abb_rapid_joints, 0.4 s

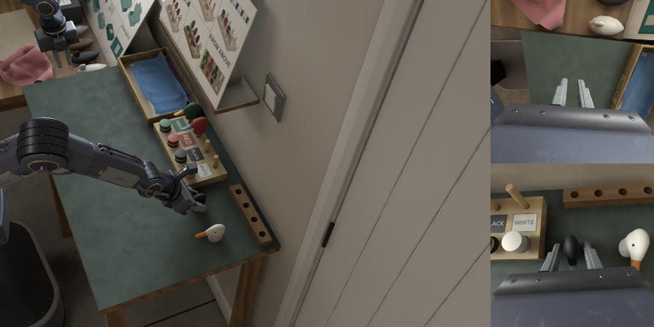R joints 22 37 1 95 -30 4 2, 609 -382 29, 64 -3 -76, -5 -100 0, 41. L joints -6 22 6 102 -27 58 -70, 458 180 131, 9 -1 -100, 99 -9 9, 18. Torso joints 446. Base. Camera 93 -1202 1362, 40 50 -76, 85 -52 11
T_ROB_R: MoveAbsJ [22.2,36.6,0.5,95.1,-29.9,3.8,2.5], vmax, fine, tool0;
T_ROB_R: g_MoveTo 41.0;
T_ROB_L: MoveAbsJ [-6.1,21.5,5.9,102.3,-26.7,57.9,-70.0], vmax, fine, tool0;
T_ROB_L: g_MoveTo 17.9;
Set_torso [445.5];
Set_base [0.0,0.0,0.0];

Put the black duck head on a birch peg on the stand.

T_ROB_R: MoveAbsJ [22.2,36.6,0.6,95.1,-29.9,3.9,2.4], vmax, fine, tool0;
T_ROB_R: g_MoveTo 30.0;
Set_base [0.0,0.1,0.0];
